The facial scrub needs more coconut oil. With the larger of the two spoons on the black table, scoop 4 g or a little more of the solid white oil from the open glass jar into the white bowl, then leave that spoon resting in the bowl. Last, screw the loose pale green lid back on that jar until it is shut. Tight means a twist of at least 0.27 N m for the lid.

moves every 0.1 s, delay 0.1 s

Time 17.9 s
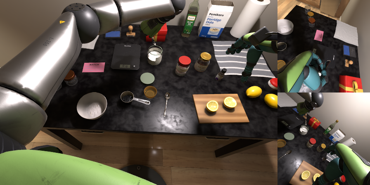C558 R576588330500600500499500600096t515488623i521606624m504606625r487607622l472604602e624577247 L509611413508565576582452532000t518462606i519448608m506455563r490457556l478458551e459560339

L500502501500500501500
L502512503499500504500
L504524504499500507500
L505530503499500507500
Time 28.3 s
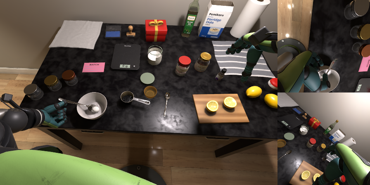C558 R576588331500600500499500600096t515488623i521606624m504606625r487607622l472604602e624577247 L420643321558537573535408519017t517475606i517431608m506457574r490460566l478461559e359536260

L508473499496487492500t497515512i498484513
L512481506496486491500t499515515i499486516
L516490511495486491500t501518513i500484512
L520496514495485491500t504518506i501487505e498516514
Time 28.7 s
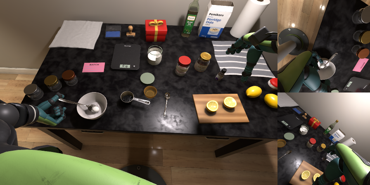C558 R576588330500600500499500600096t515488623i521606624m504606625r487607622l472604602e624577247 L424633322546536581518407531045t515494620i515411623m506457574r490460566l478461559e359533259

L520498516495485491500t501511502i501490501
L520498517495485491500t499505500i500494499
L521498517495485491500t498502499
L521498517495484490500t499501500
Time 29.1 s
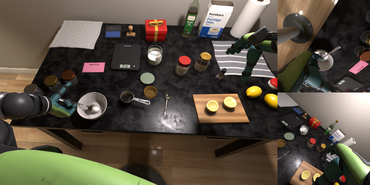C558 R576588331500600500499500600096t515488623i521606624m504606625r487607622l472604602e624577247 L432632329532538587498409541066t516508624i515398625m506457574r490460566l478461559e359541268

L521498517495484490500
L521498517495485491500
L520498517495485491500
L520497517495485491500
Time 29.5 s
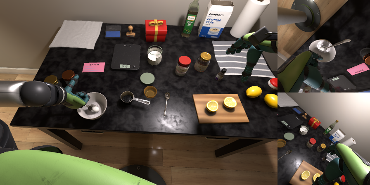C558 R576588330500600500499500600096t515488623i521606624m504606625r487607622l472604602e624577247 L440631336517542589475414545068t515509624i515397625m506457574r490460566l478461559e362548280

L521497517495485491500
L521498517495484491500
L520498517495484491500
L520497517495485490500
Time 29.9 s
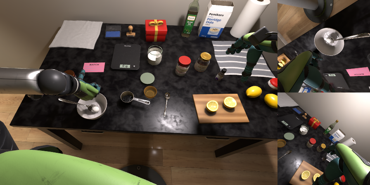C558 R576588330500600500499500600096t515488623i521606624m504606625r487607622l472604602e624577247 L449630343502548588454422543068t515509624i515397625m506457574r490460566l478461559e367553292

L521497517495485490500
L520498516495485491500
L519499514495485491500
L519499514495485491500e515504522
